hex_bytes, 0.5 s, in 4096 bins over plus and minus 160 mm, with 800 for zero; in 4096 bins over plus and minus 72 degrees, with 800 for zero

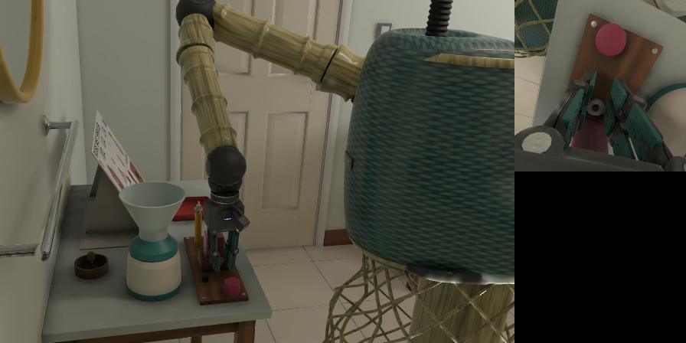R -45 613 1047, 0 100 1, -94 0 -33, 23. Camera 678, 2 35 94, 100 -6 0

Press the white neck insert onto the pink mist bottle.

7057CF3EC80A8026EBFEF
